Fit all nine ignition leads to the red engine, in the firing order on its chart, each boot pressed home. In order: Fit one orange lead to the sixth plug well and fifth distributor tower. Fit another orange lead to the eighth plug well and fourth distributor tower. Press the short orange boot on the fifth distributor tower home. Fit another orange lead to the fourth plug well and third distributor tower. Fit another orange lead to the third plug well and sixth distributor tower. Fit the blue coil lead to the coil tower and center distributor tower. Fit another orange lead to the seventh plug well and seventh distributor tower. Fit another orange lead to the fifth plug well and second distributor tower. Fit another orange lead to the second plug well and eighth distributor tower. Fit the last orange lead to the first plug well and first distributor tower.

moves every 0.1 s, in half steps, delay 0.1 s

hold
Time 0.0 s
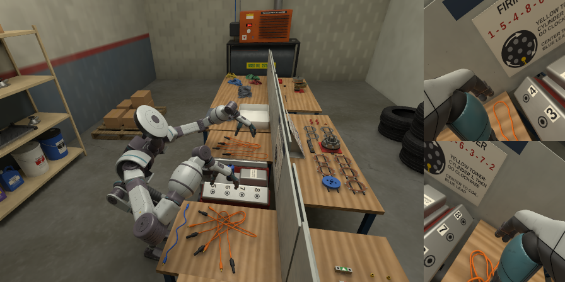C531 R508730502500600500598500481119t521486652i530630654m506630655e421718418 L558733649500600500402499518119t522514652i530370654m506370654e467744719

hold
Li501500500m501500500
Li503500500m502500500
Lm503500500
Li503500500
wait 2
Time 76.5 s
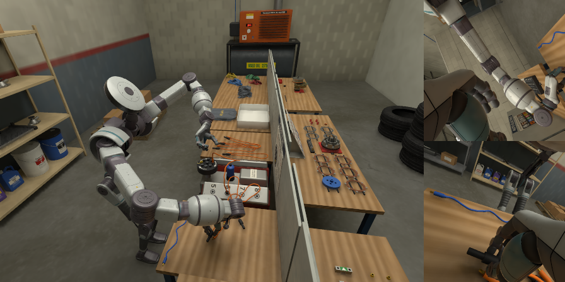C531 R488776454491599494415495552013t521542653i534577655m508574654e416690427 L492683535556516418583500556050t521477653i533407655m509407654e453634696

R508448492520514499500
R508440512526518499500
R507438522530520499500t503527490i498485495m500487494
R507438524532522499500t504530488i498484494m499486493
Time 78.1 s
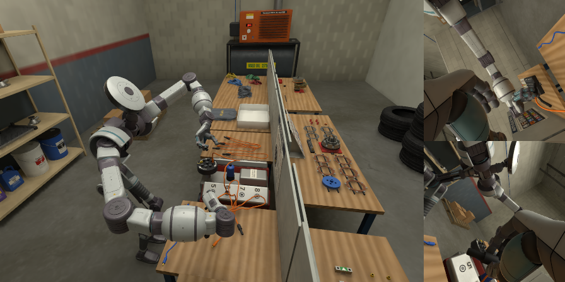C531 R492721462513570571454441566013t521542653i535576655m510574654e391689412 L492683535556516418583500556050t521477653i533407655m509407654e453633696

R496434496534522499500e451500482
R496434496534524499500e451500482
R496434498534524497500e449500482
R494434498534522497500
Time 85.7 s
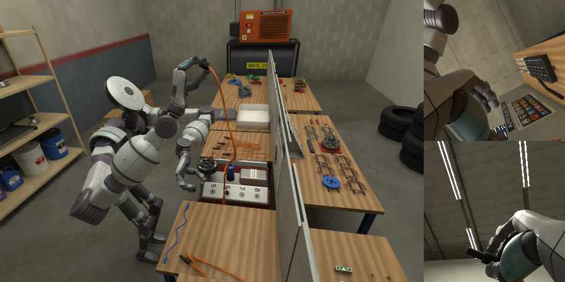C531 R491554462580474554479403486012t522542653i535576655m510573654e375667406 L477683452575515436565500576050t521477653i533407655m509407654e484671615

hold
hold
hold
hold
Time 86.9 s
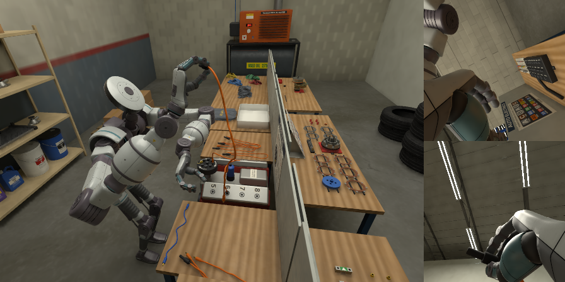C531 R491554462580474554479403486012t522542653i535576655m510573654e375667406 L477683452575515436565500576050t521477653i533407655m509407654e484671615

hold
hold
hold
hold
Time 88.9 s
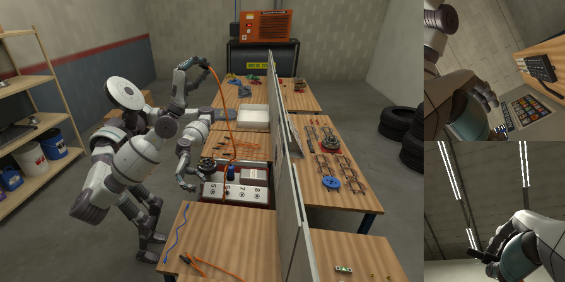C531 R491554462580474554479403486012t522542653i535576655m510573654e375667406 L477683452575515436565500576050t521477653i533407655m509407654e484671615

hold
hold
hold
hold
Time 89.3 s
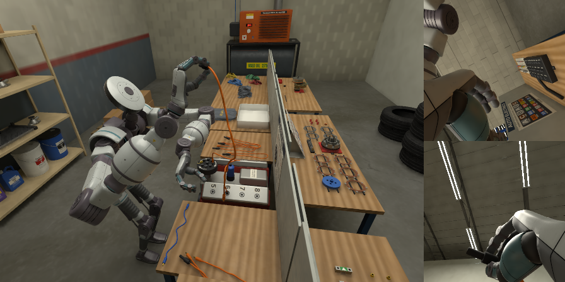C531 R491554462580474554479403486012t522542653i535576655m510573654e375667406 L477683452575515436565500576050t521477653i533407655m509407654e484671615

hold
hold
hold
hold
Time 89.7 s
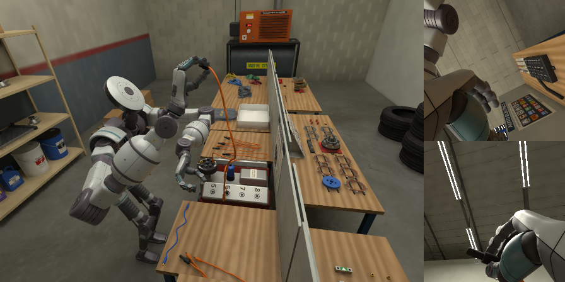C531 R491554462580474554479403486012t522542653i535576655m510573654e375667406 L477683452575515436565500576050t521477653i533407655m509407654e484671615

hold
hold
hold
hold
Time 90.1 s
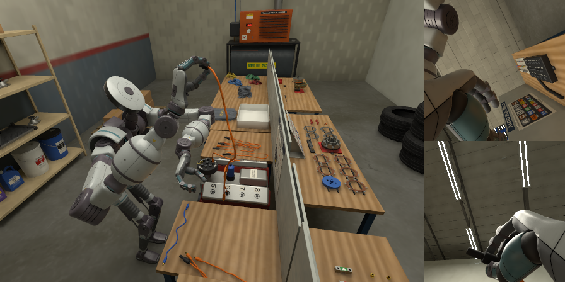C531 R491554462580474554479403486012t522542653i535576655m510573654e375667406 L477683452575515436565500576050t521477653i533407655m509407654e484671615

hold
hold
hold
hold
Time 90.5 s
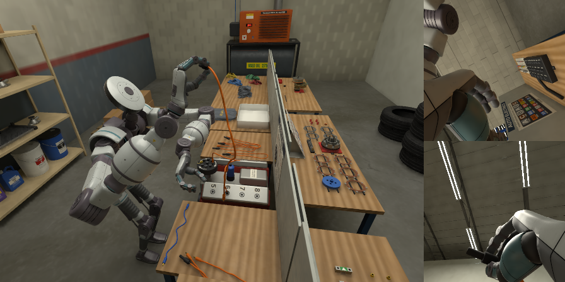C531 R491554462580474554479403486012t522542653i535576655m510573654e375667406 L477683452575515436565500576050t521477653i533407655m509407654e484671615

hold
hold
hold
hold
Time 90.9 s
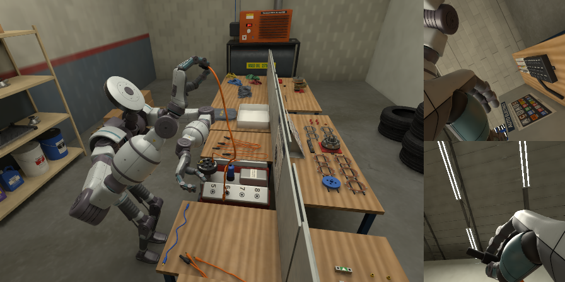C531 R491554462580474554479403486012t522542653i535576655m510573654e375667406 L477683452575515436565500576050t521477653i533407655m509407654e484671615

hold
hold
hold
hold
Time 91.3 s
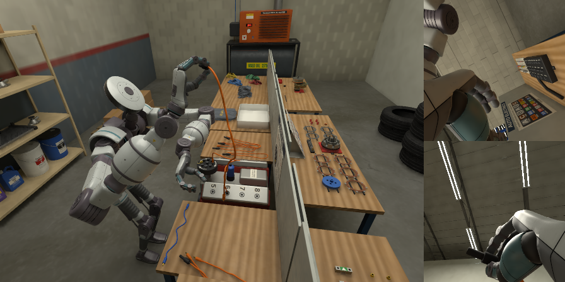C531 R491554462580474554479403486012t522542653i535576655m510573654e375667406 L477683452575515436565500576050t521477653i533407655m509407654e484671615

hold
hold
hold
hold
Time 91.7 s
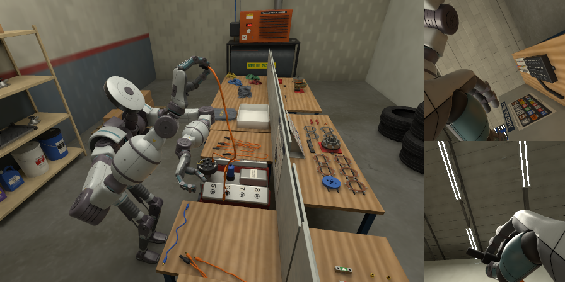C531 R491554462580474554479403486012t522542653i535576655m510573654e375667406 L477683452575515436565500576050t521477653i533407655m509407654e484671615

hold
hold
hold
hold
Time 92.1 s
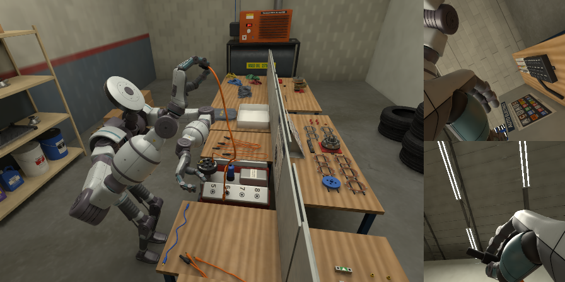C531 R491554462580474554479403486012t522542653i535576655m510573654e375667406 L477683452575515436565500576050t521477653i533407655m509407654e484671615

hold
hold
hold
hold
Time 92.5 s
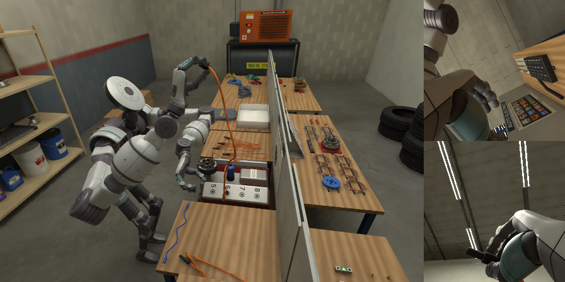C531 R491554462580474554479403486012t522542653i535576655m510573654e375667406 L477683452575515436565500576050t521477653i533407655m509407654e484671615

hold
hold
hold
hold
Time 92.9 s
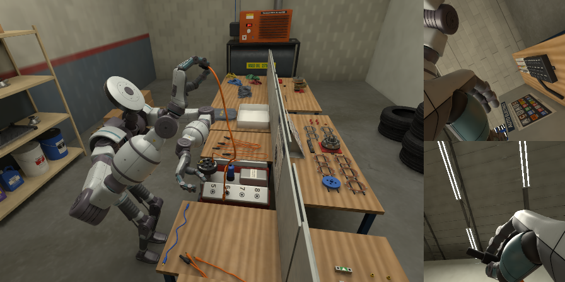C531 R491554462580474554479403486012t522542653i535576655m510573654e375667406 L477683452575515436565500576050t521477653i533407655m509407654e484671615

hold
hold
hold
hold
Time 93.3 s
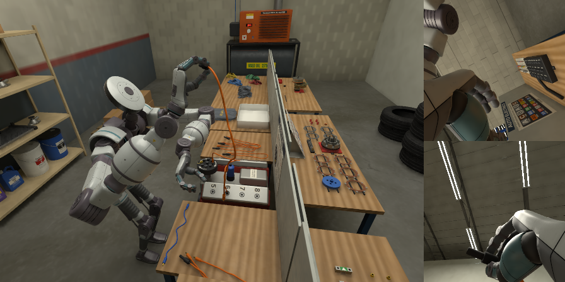C531 R491554462580474554479403486012t522542653i535576655m510573654e375667406 L477683452575515436565500576050t521477653i533407655m509407654e484671615

hold
hold
hold
hold
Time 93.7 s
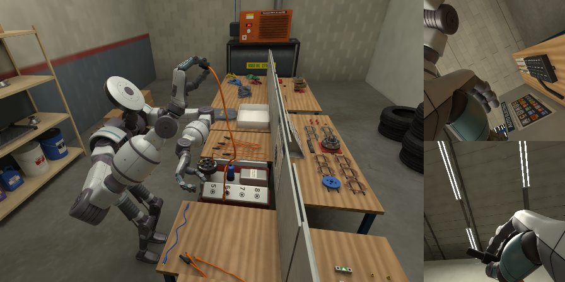C531 R491554462580474554479403486012t522542653i535576655m510573654e375667406 L477683452575515436565500576050t521477653i533407655m509407654e484671615

hold
hold
hold
hold
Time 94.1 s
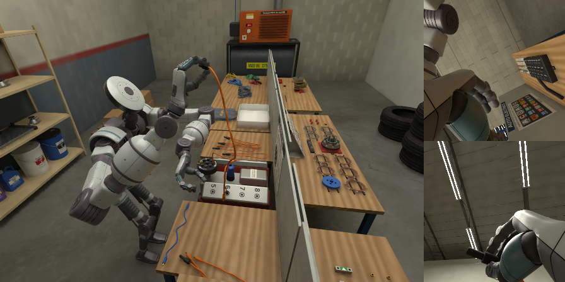C531 R491554462580474554479403486012t522542653i535576655m510573654e375667406 L477683452575515436565500576050t521477653i533407655m509407654e484671615

hold
hold
hold
hold
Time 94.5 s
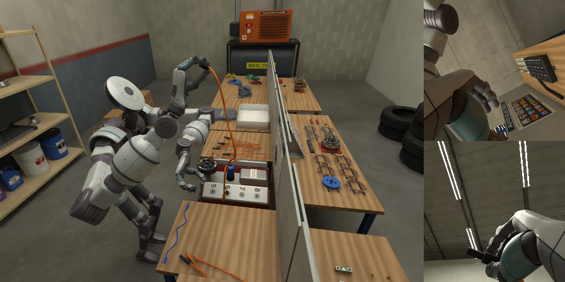C531 R491554462580474554479403486012t522542653i535576655m510573654e375667406 L477683452575515436565500576050t521477653i533407655m509407654e484671615

hold
hold
hold
hold
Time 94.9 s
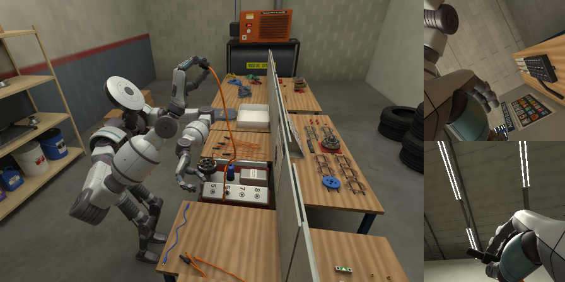C531 R491554462580474554479403486012t522542653i535576655m510573654e375667406 L477683452575515436565500576050t521477653i533407655m509407654e484671615

hold
hold
hold
hold
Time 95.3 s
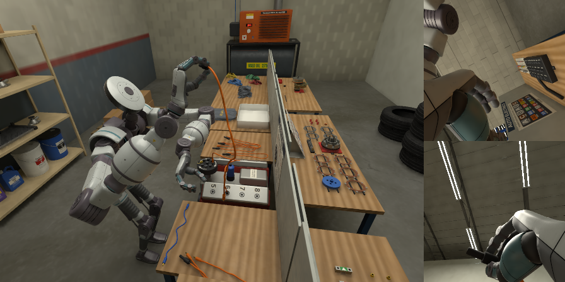C531 R491554462580474554479403486012t522542653i535576655m510573654e375667406 L477683452575515436565500576050t521477653i533407655m509407654e484671615

hold
hold
hold
hold
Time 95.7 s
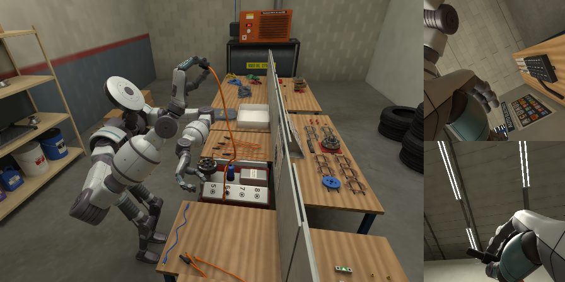C531 R491554462580474554479403486012t522542653i535576655m510573654e375667406 L477683452575515436565500576050t521477653i533407655m509407654e484671615

hold
hold
hold
hold
